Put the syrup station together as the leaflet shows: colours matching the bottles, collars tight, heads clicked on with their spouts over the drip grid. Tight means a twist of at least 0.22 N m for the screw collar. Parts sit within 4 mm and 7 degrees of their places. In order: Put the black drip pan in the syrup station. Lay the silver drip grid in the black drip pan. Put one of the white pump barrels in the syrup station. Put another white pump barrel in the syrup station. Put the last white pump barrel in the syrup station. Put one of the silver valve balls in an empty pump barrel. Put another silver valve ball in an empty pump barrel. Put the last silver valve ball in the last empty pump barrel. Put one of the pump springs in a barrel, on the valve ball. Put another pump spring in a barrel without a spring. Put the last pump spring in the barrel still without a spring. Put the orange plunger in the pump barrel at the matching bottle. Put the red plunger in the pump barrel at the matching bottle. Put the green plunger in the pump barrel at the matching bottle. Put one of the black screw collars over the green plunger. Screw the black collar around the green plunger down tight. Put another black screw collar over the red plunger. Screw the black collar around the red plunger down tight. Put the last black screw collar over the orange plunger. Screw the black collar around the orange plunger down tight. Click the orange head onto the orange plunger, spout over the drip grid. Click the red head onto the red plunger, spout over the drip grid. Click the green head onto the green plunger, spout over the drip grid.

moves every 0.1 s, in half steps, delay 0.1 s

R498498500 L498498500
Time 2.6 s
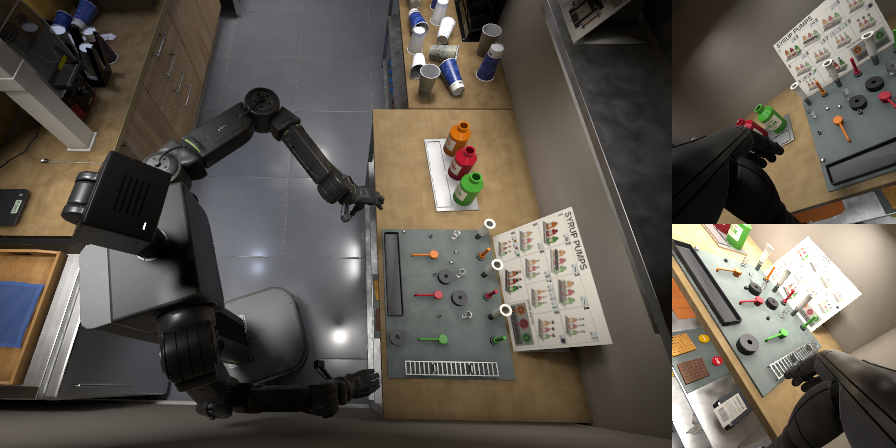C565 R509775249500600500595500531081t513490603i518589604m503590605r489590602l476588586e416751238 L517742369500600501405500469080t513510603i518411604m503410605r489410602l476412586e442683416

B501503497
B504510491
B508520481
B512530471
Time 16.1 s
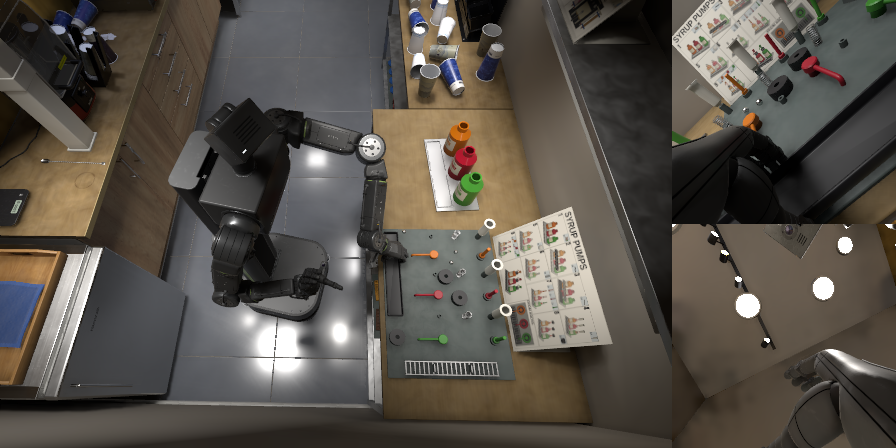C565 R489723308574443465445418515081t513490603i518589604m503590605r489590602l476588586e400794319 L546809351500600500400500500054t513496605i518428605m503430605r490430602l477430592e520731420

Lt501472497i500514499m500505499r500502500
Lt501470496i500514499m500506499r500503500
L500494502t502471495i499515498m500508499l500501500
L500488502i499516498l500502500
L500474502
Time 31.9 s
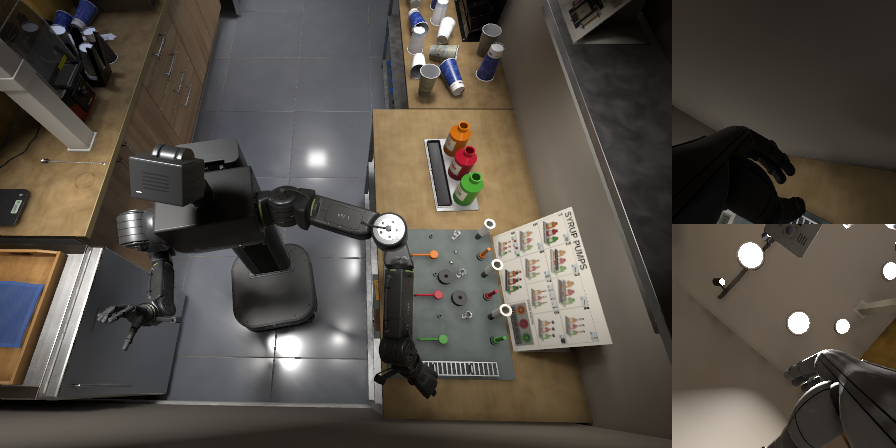C565 R357723274496443418493418557081t513490603i518589604m503590605r489590602l476588586e333794361 L550764245507600499424506564021t513478605i519444605m505443605r492466556l482467550e529711337

hold
L505508507498494498500
L516522512499484496500
L531544519500472492500
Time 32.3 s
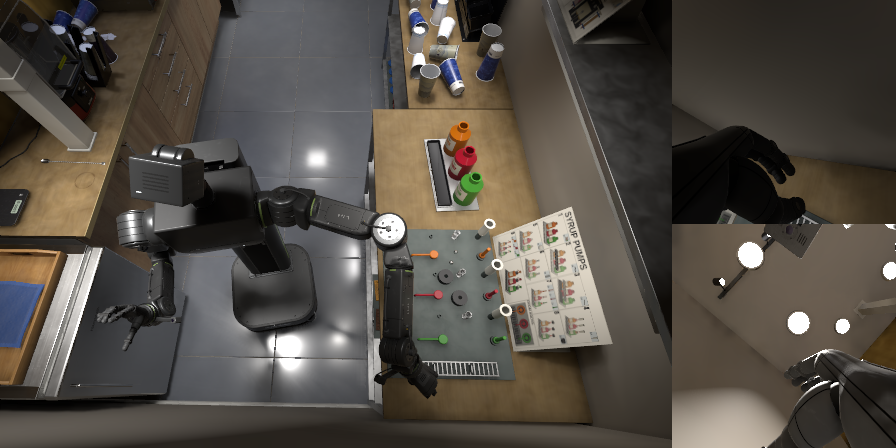C565 R357723274496443418493418557081t513490603i518589604m503590605r489590602l476588586e333794361 L551765246508600498423507563021t513478605i519444605m505443605r492466556l482467550e529711337

L540558523498464489500
L547570527499458487500
L551572529497454487500
L551574529499454485500
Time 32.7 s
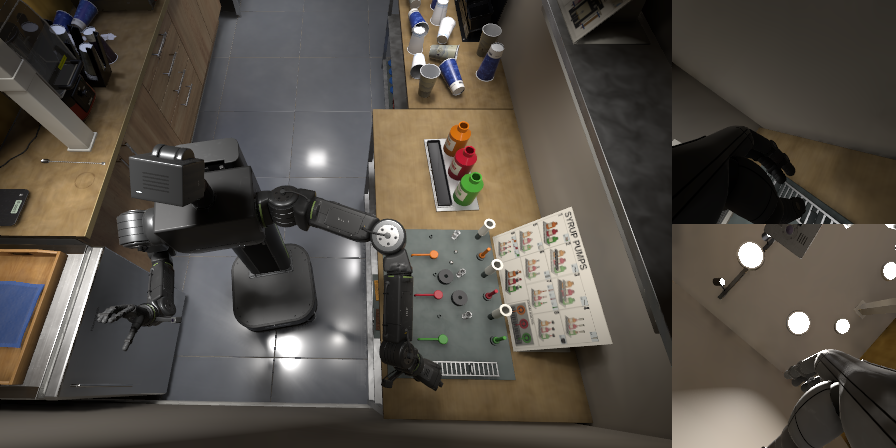C565 R357723274496443418493418557081t513490603i518589604m503590605r489590602l476588586e333794361 L558775250513599500412512545021t513478605i519444605m505443605r492466556l482467550e529714335

L551574531497454485500e483528457
L549572529499454485500
L547568529497456487500
L540556523498464489500
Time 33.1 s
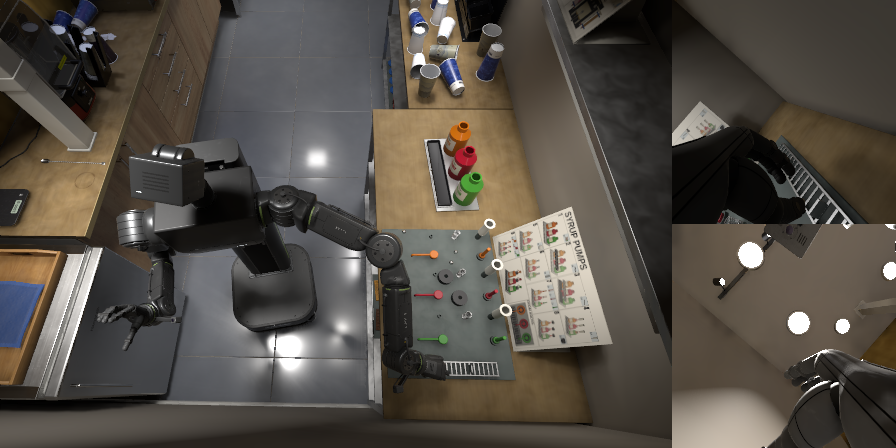C565 R357723274496443418493418557081t513490603i518589604m503590605r489590602l476588586e333793361 L568788255521598504404520519021t513478605i519444605m505443605r492466556l482467550e526719329

L529540518498474491500
L516522512499484494500
hold
hold
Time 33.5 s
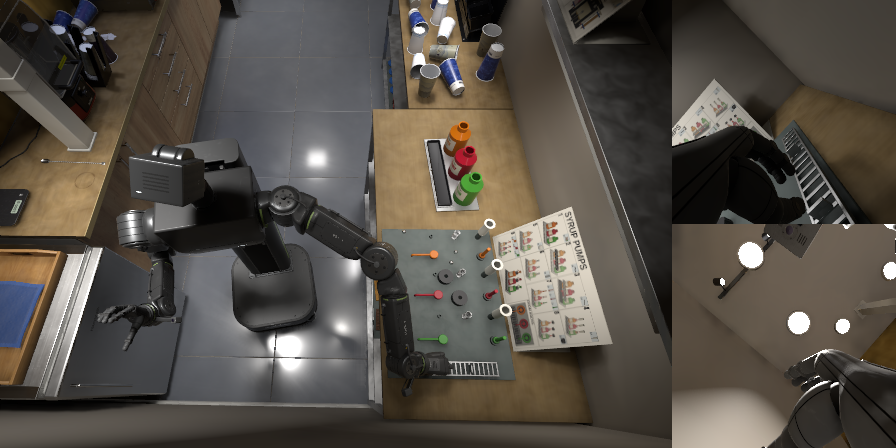C565 R357723274496443418493418557081t513490603i518589604m503590605r489590602l476588586e333793361 L573795257524597506403524504021t513478605i519444605m505443605r492466556l482467550e523724323

hold
L496520501
L496540501
L496554499
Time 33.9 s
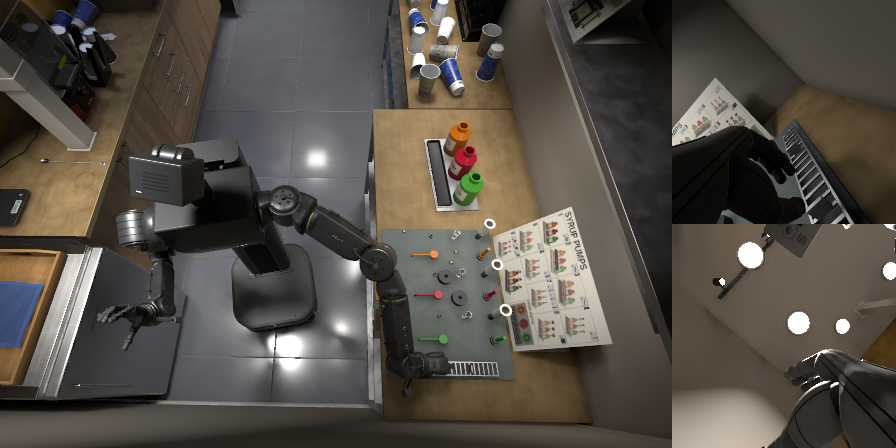C565 R357723274496443418493418557081t513490603i518589604m503590605r489590602l476588586e333793361 L573797257525597506403524504021t513478605i519444605m505443605r492466556l482467550e523725322

L498550500
L498536502
L497522503
L497508503
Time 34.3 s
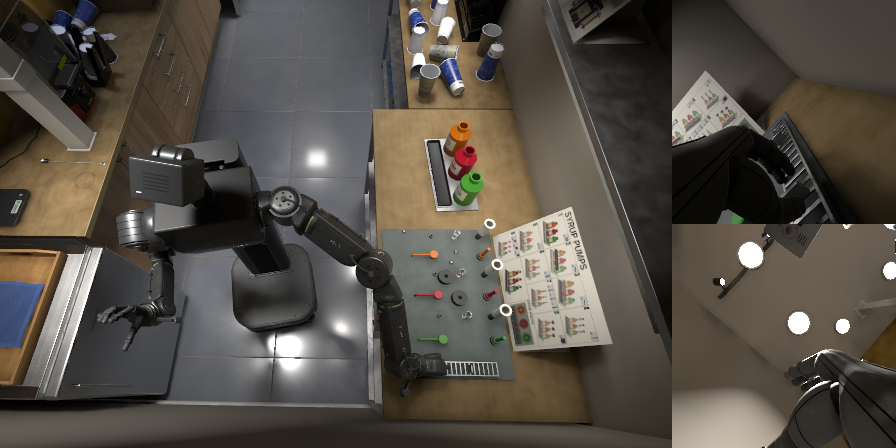C565 R357723274496443418493418557081t513490603i518589604m503590605r489590602l476588586e333793361 L573805257525597507403524504021t513478605i519444605m505443605r492466556l482467550e520731319

hold
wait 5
L498498500
hold
L496498501
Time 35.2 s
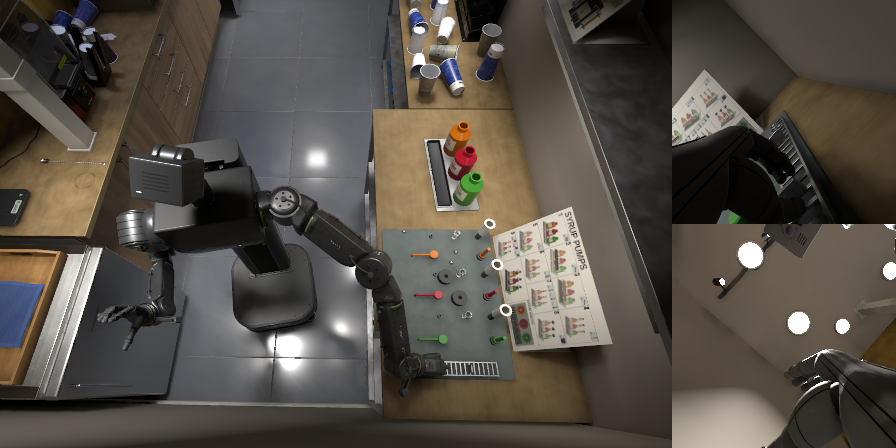C565 R357723274496443418493418557081t513490603i518589604m503590605r489590602l476588586e333793361 L573806257525597506403525504021t513478605i519444605m505443605r492466556l482467550e520732319

hold
hold
Lt500496500i500502500m500503500
Lt500494500i500505500m500505500
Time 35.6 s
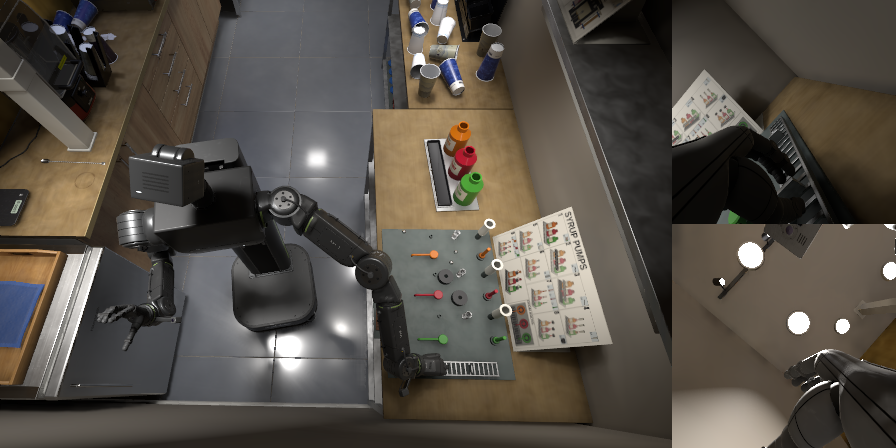C565 R357723274496443418493418557081t513490603i518589604m503590605r489590602l476588586e333793361 L573806257525597506403525504021t513478605i519444605m505443605r492466556l482467550e520732319

Lt500494500m500505500
Lt500495500i500505500m500505500
Lt500495500i500505500m500505500
Lt500495500i500505500m500505500
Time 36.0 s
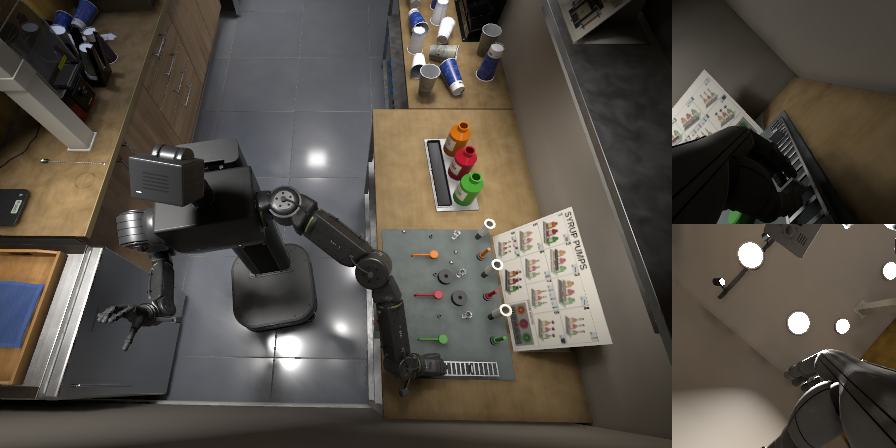C565 R357723274496443418493418557081t513490603i518589604m503590605r489590602l476588586e333793361 L573806257525597506403525504010t513471605i519449605m505449605r492466556l482467550e520732319

Lt500495500i500505500m500505500
Lt500494500i500505500m500505500
Lt501492497i500504498m500504498
Lt503476488i498511494m499511493r500500498l500500498
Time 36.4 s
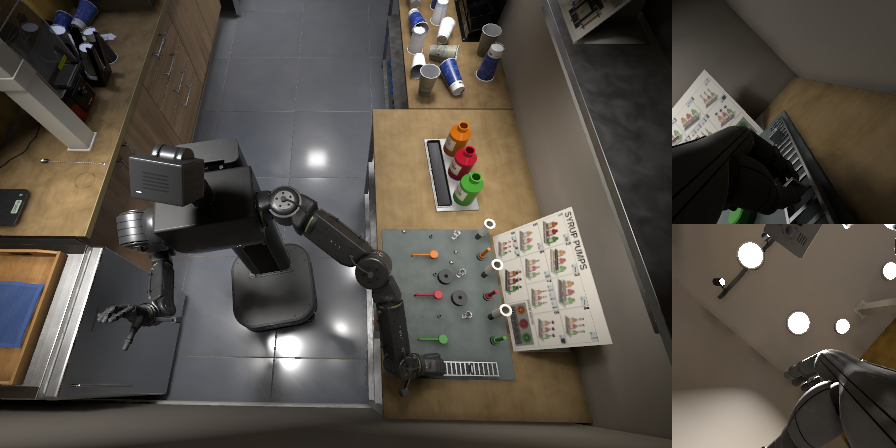C565 R357723274496443418493418557081t513490603i518589604m503590605r489590602l476588586e333793361 L573806257525597506403525504001t513467605i520453606m506453606r492466556l482467550e520732319

Lt505464476i496518490m498517488
Lt506461473i495520489m498519487r500500497l501500498
L498494502t506463474i495521489m497520487l501499498
L498488502500498500500r500500498
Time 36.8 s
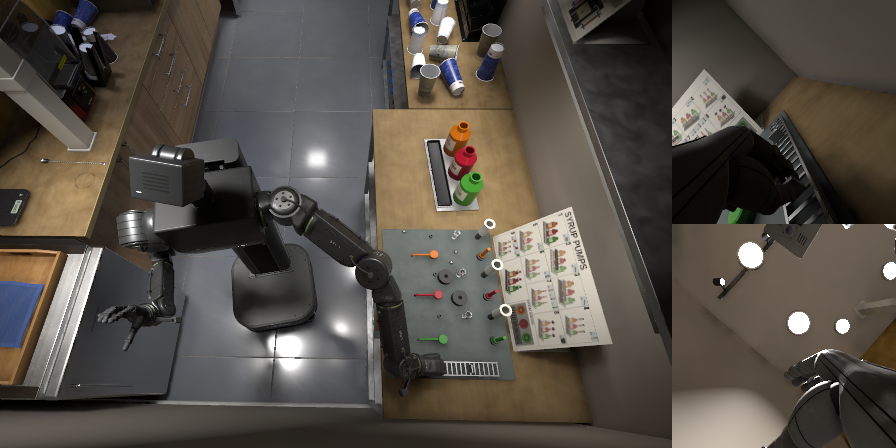C565 R357723274496443418493418557081t513490603i518589604m503590605r489590602l476588586e333793361 L573806257525597506403524504000t513464604i519454605m505454605r492466553l482467548e520732319

L498478502r500500498l500500498
L498464502r500500498l500500498
L500452502500500500500
L498448502t506464475r500500498l500500498
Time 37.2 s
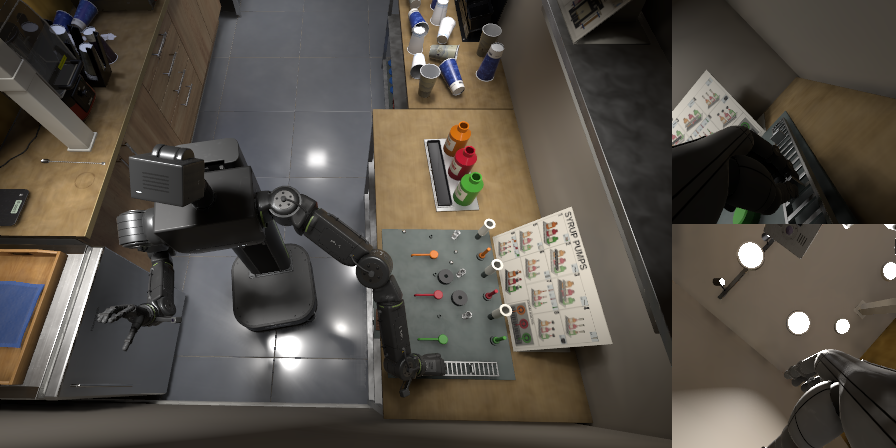C565 R357723274496443418493418557081t513490603i518589604m503590605r489590602l476588586e333793361 L573804257524597507403524503000t513464604i520454605m506454605r492467551l482466546e520730320

L498452502
L498468502
Li495522488m498521486r500499498l500499499
hold
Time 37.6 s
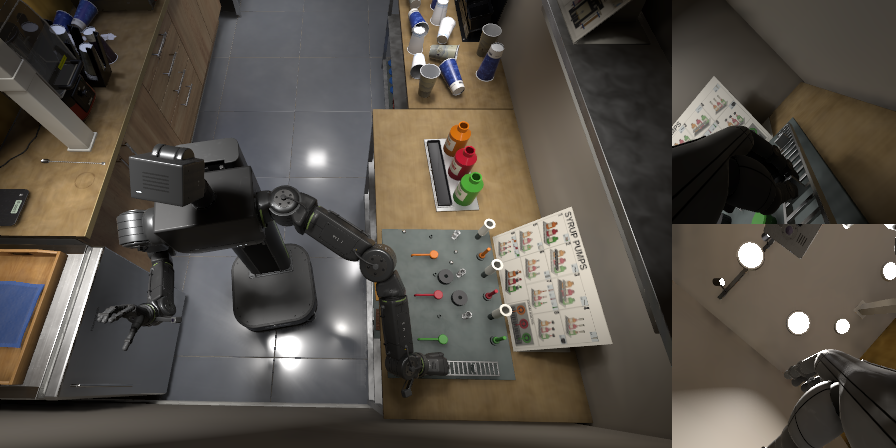C565 R357723274496443418493418557081t513490603i518589604m503590605r489590602l476588586e333793361 L573796257524597507403524503000t513463603i520453605m506453605r492467549l482466544e522726322

hold
hold
L496488507500506498500t507465476r499499499
L493480515498514498500
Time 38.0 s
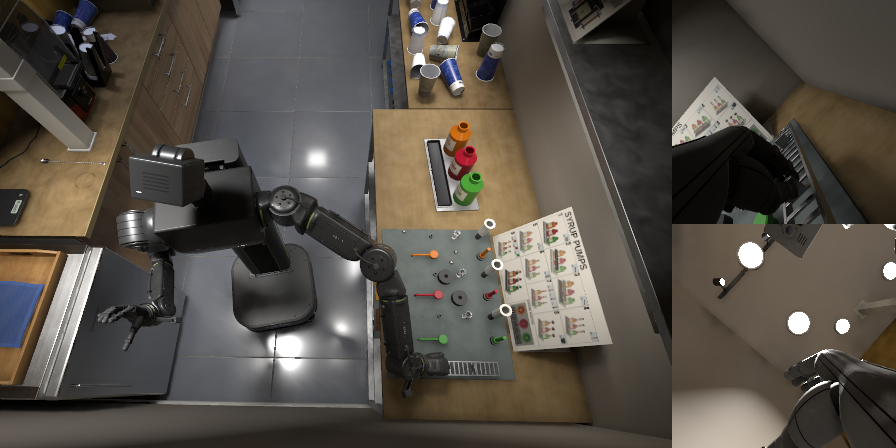C565 R357723274496443418493418557081t513490603i518589604m503590605r489590602l476588586e333793361 L573796257524597507403524503000t513463603i520453605m505453605r492466548l482465543e522726322

L490466527499526496500
L486458536499536496500
L485452542499542494500
L482452545499544496500
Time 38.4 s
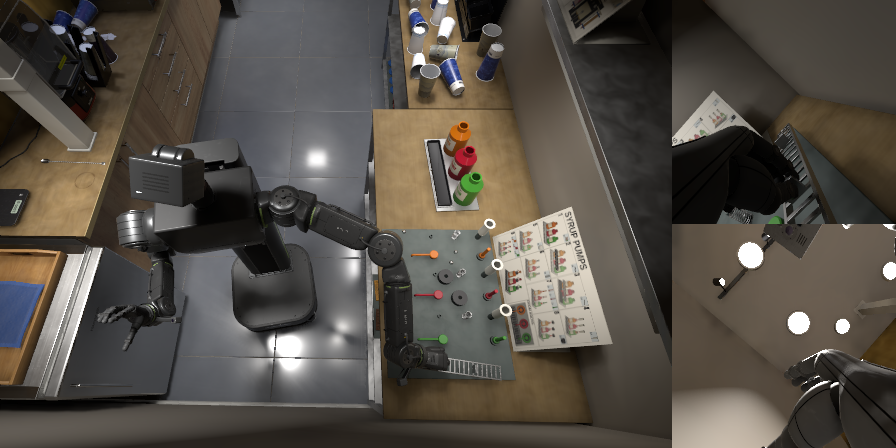C565 R357723274496443418493418557081t513490603i518589604m503590605r489590602l476588586e333793361 L571791261527596502405526518000t513464604i520453605m505453605r491465547l482465543e527722331

L480452545497546495500
L480452545497546493500
L482450547497546493500
L483450550499546494500
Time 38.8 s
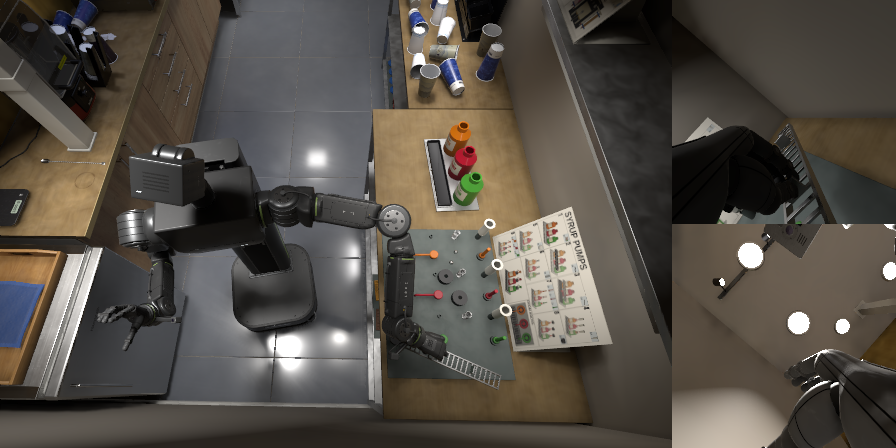C565 R357723274496443418493418557081t513490603i518589604m503590605r489590602l476588586e333793361 L569783268530595494415530543000t513464604i520453605m505453605r491465547l482465543e533720350

L483452550499546494500
L483454552499546494500
L483454552497546493500
L483454552497548493500m498522485r500499500
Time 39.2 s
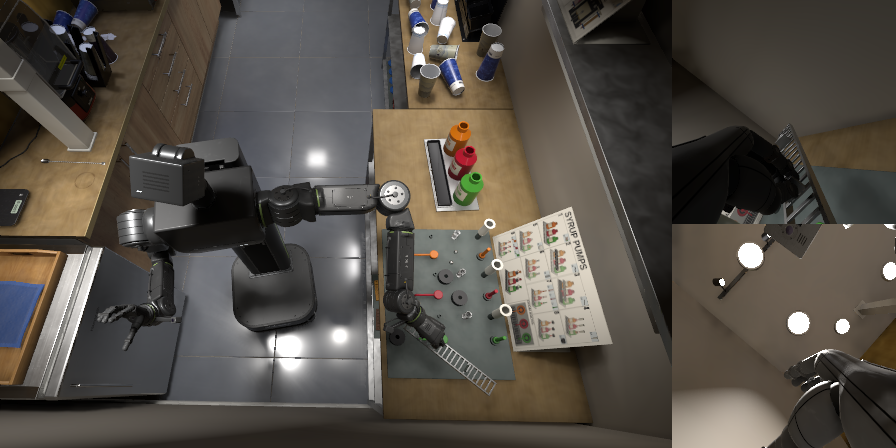C565 R357723274496443418493418557081t513490603i518589604m503590605r489590602l476588586e333793361 L566775276530594486430532564000t513464604i520453605m505453605r491465547l482465543e534723370

L483456552497548493500
L483456552497546493500
L483456552497546493500
L483454552497546493500
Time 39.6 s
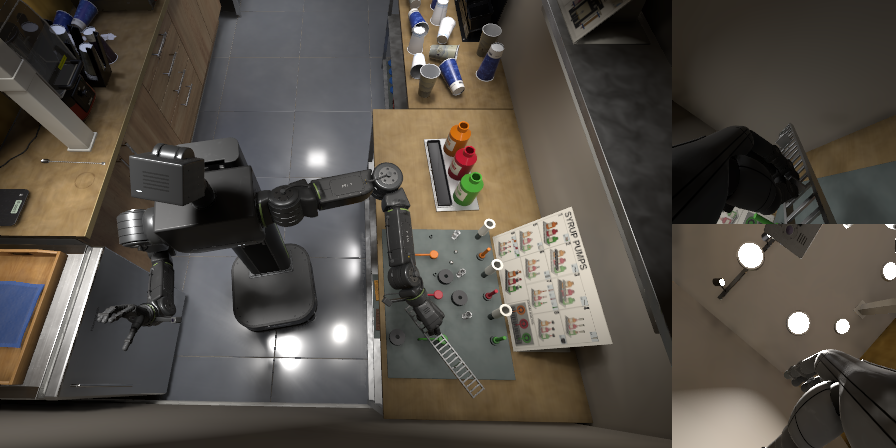C565 R357723274496443418493418557081t513490603i518589604m503590605r489590602l476588586e333793361 L563768284528593476452535580000t513464604i520454605m506453605r491464547l482465543e530727387

L485456552499546494500
L485456552499546494500
L485458552497546495500e474480552
L484458554497546495500t506466477e473492549
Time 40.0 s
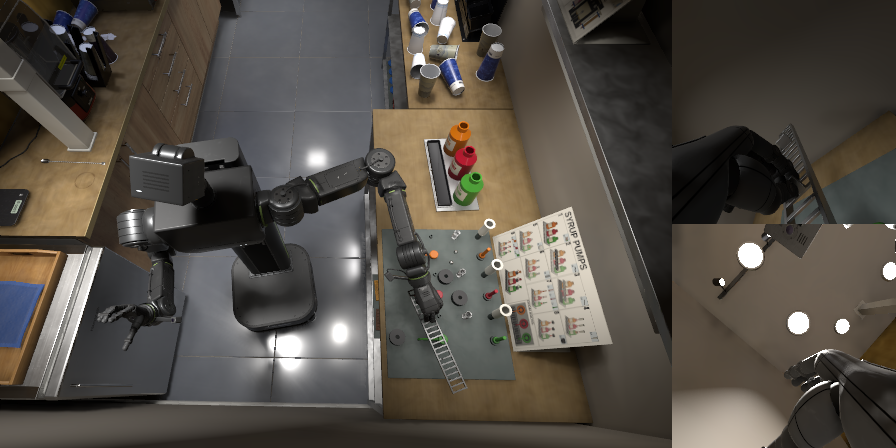C565 R357723274496443418493418557081t513490603i518589604m503590605r489590602l476588586e333793361 L560761293524592469476536590000t513464604i520454605m506453605r491464547l482465543e525726398

L485460552497544495500
L485464550497542493500
L487472540497536495500
L489478530498528498500
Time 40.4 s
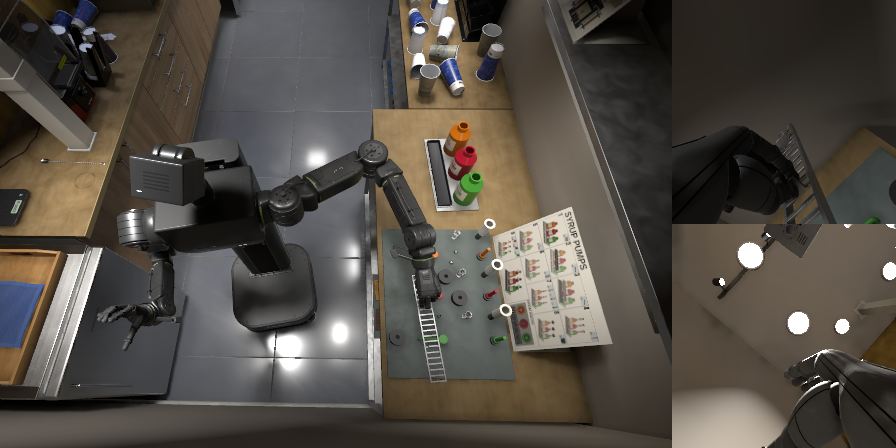C565 R357723274496443418493418557081t513490603i518589604m503590605r489590602l476588586e333794360 L557755301518591463501538593000t513464604i520454605m506453605r491464547l482465543e521726406

L492486517
hold
hold
hold
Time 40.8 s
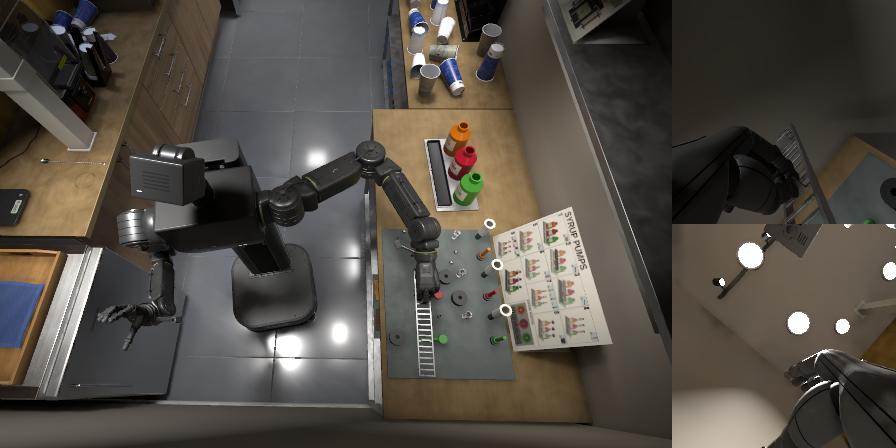C565 R357723274496443418493418557081t513490603i518589604m503590605r489590602l476588586e333794360 L556753304515591461510538592000t513464604i520454605m506453605r491464547l482465543e519729408

B500501502
B501506510
B502513522
B503520535
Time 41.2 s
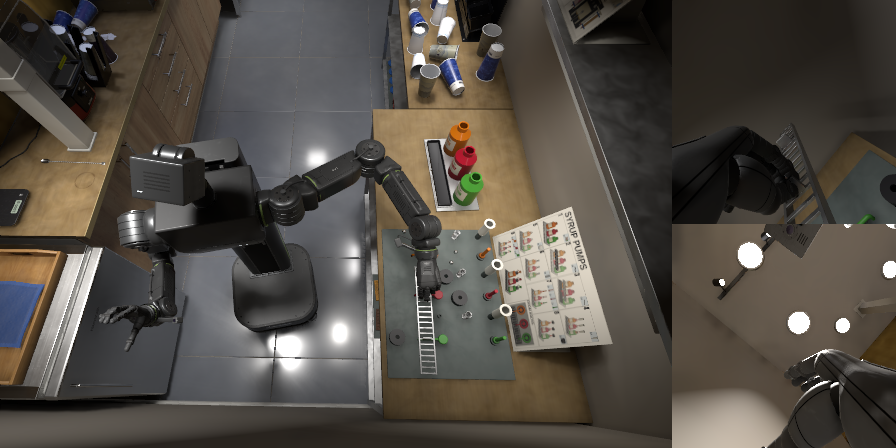C565 R360723273497443418491418557081t513490603i518589604m503590605r489590602l476588586e334794360 L558753307516591461509538592000t513464604i520454605m506453605r491464547l482465543e520729409

Li495523487m497522484 B503526546
B504532555
B504537564
L500498502498500500500 B504541571
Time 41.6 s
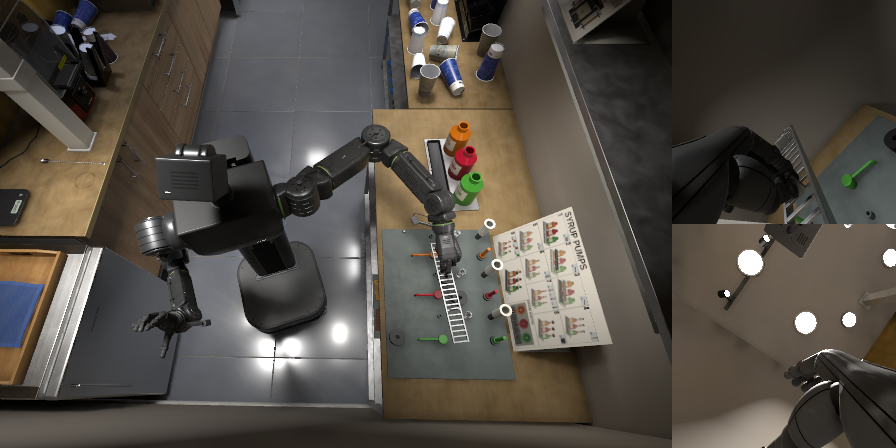C565 R386723269509443418484418555081t513490603i518589604m503590605r489590602l476588586e346794352 L578753330521591464496538592000t513464604i519454605m506454605r491464547l482465543e525729424

B504544577
B505546580
L497498503 B505547582
B504546582
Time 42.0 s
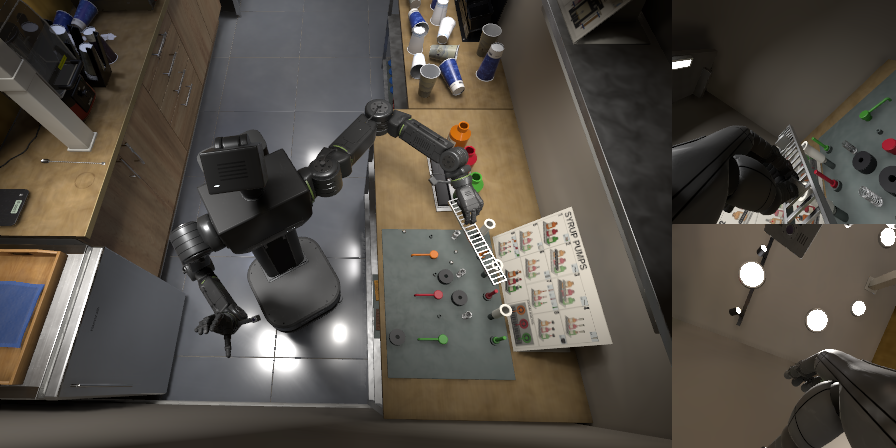C565 R427723270527443422472418550081t513490603i518589604m503590605r489590602l476588586e369794342 L601753372529591469475538589000t513464604i519454605m506454605r491464547l482465543e528729451

B504545580
B504543575
B504540569
B504536562
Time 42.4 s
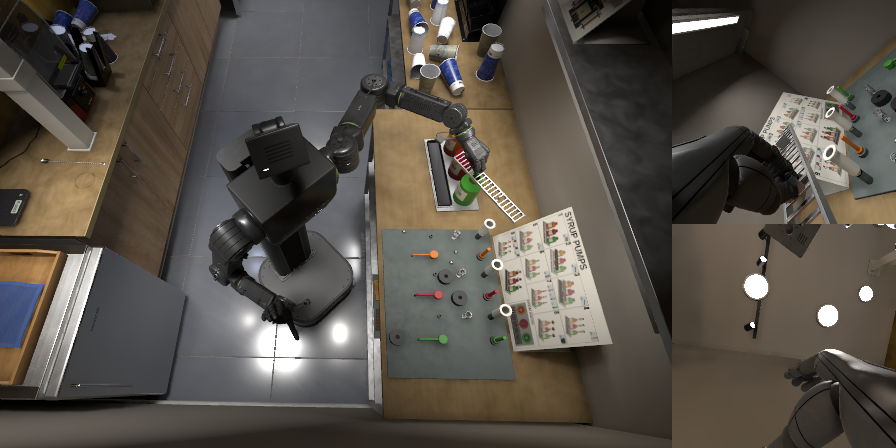C565 R468723281543443430462418543081t513490603i518589604m503590605r489590602l476588586e395794338 L614753419535591476456538581000t513464604i519453605m506454605r491464547l482465543e525729480

B504530553
B503524543
Lt506466478 B502518532
B502512520
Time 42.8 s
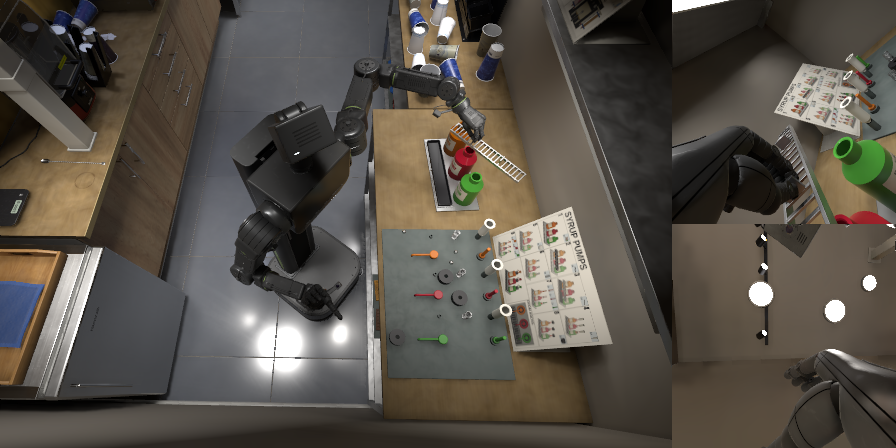C565 R492723292553443437456418537081t513490603i518589604m503590605r489590602l476588586e414794338 L617753450538591481445538574000t513464604i519453605m506454605r491464547l482465543e520729499

hold
hold
hold
hold
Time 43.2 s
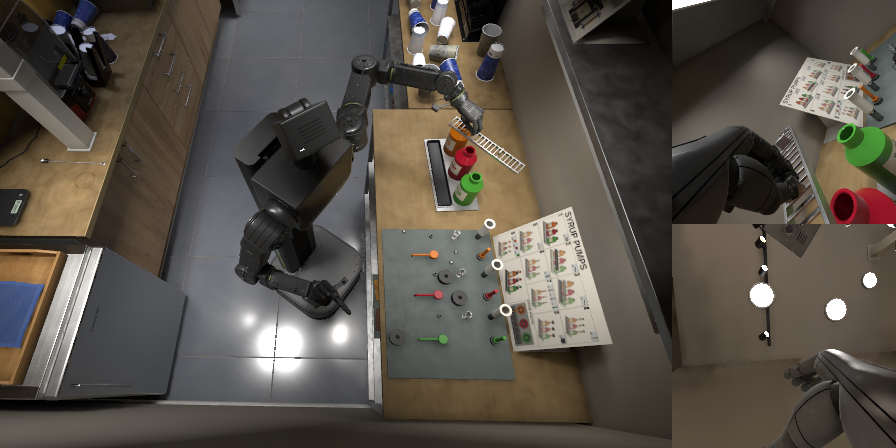C565 R496723294555443438455418535081t513490603i518589604m503590605r489590602l476588586e418794339 L617753455538591482443538573000t513464604i519454605m506454605r491464547l482465543e518729503

hold
hold
hold
hold
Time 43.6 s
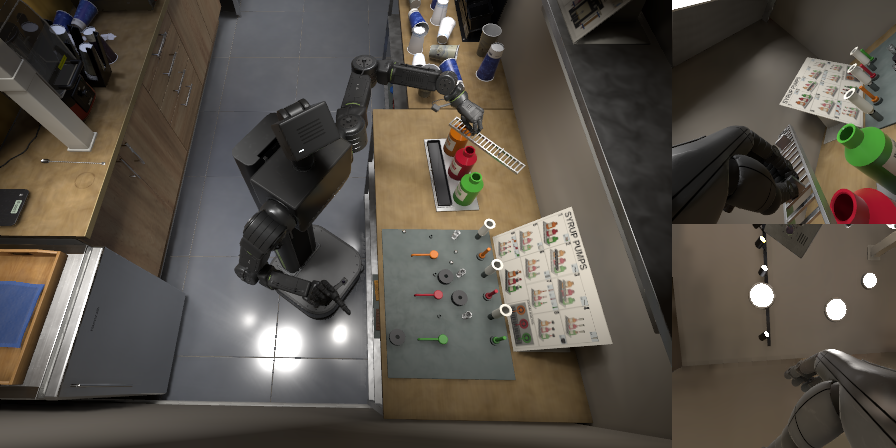C565 R496723294555443438455418536081t513490603i518589604m503590605r489590602l476588586e418794339 L617753455538591482443538573000t513464604i519454605m506454605r491464547l482465543e518729503

hold
Lt506467479m497523483
hold
hold
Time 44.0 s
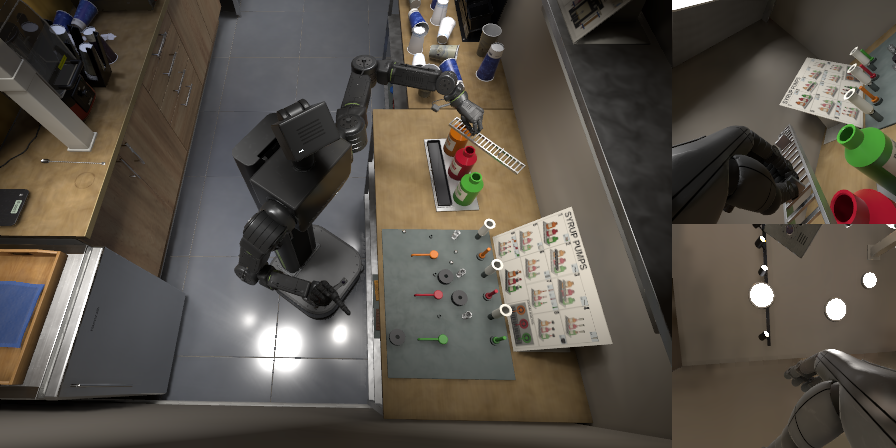C565 R496723294555443438455418536081t513490603i518589604m503590605r489590602l476588586e418794339 L617753455538591482443538573000t513464604i519454605m506454605r491464547l482465543e518729503

L496496499
L484488499500506498500
L467482501500514498500
L444482504503526497500
L428490511503534497500
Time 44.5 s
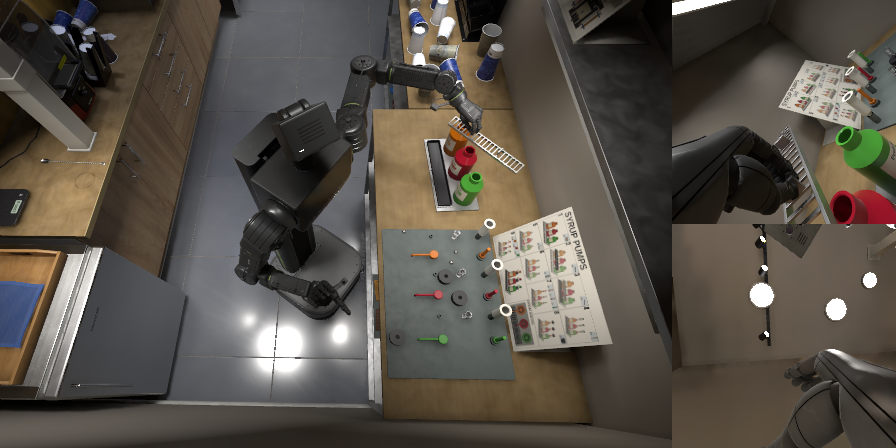C565 R496723294555443438455418536081t513490603i518589604m503590605r489590602l476588586e418794339 L615752455538590481446538575000t513464604i519454605m506454605r491464547l482465543e517730503

L419514517503540497500
L418540521503544497500
L421568526503544497500
L424588529503546497500
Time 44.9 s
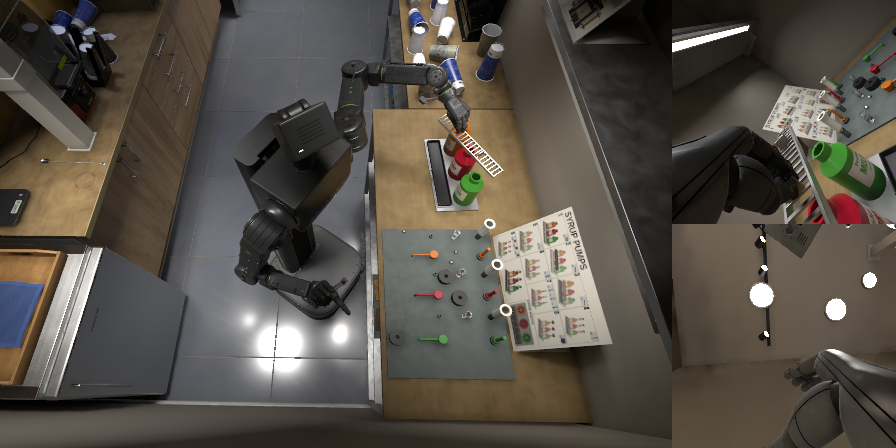C565 R496723294555443438455418536081t513490603i518589604m503590605r489590602l476588586e418794339 L602753457536590475464538585000t513464604i519454605m506454605r491464547l482465543e509735503

L432602530503544497500
L445610529503544497500e489518496
L468618526503540497500e516494501
L495620523503534497500e543494501
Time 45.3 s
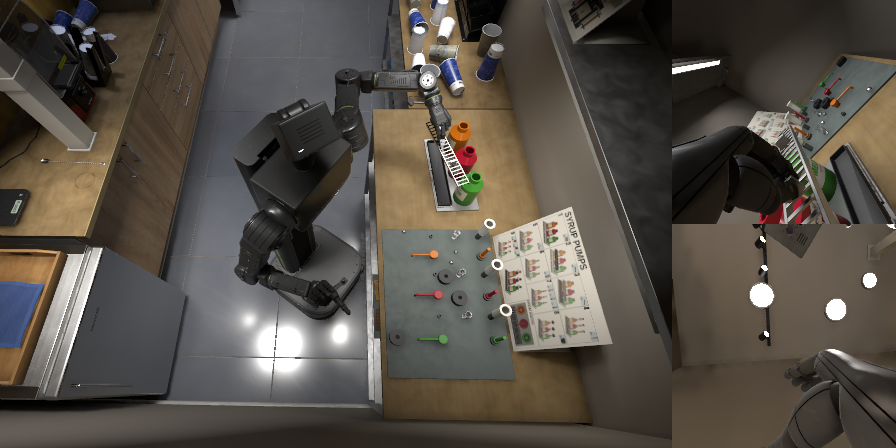C565 R496723294555443438455418536081t513490603i518589604m503590605r489590602l476588586e418794339 L591770462531589468488537592000t513464604i519454605m506454605r491464547l482465543e503742501

L525616518502524498500
L546602512502514498500
L550578507
L540552503
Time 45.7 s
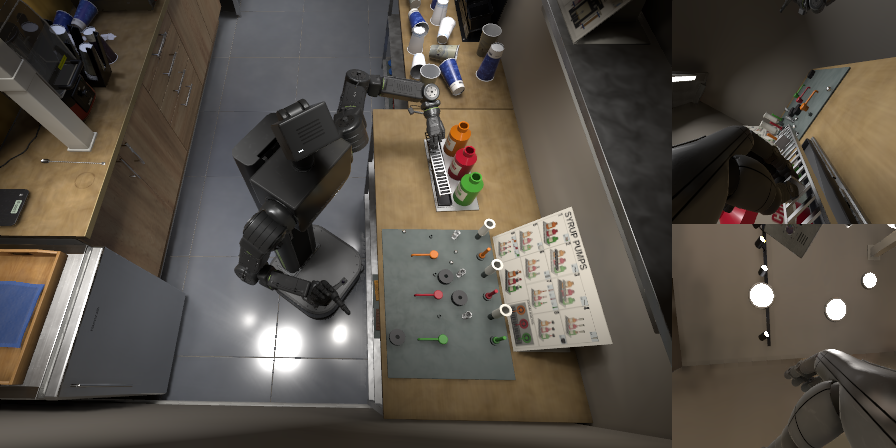C565 R496723294555443438455418536081t513490603i518589604m503590605r489590602l476588586e418794339 L593790465527589463504537593000t513464604i519454605m506454605r491464547l482465543e513743501

L523526499502500500500
hold
hold
hold
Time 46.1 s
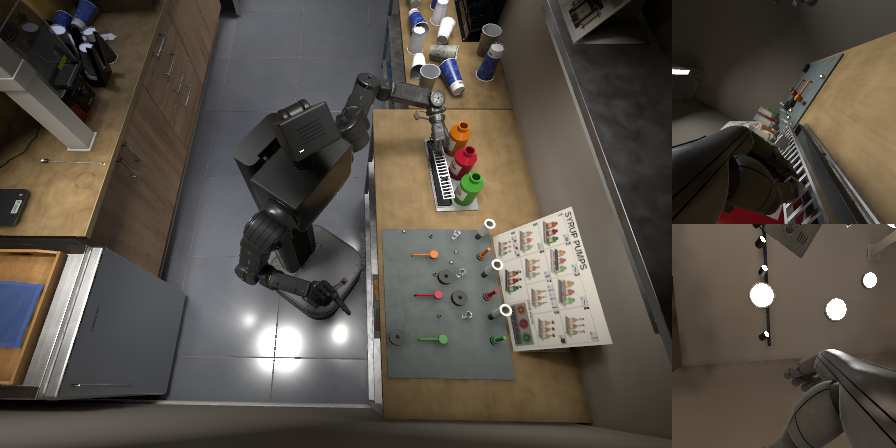C565 R496723294555443438455418536081t513490603i518589604m503590605r489590602l476588586e418794339 L598797465526589463505536593000t513464604i519454605m506454605r491464547l482465543e520745499

hold
L500500500500502498500
L500504498498504498500
L500508498498506498500
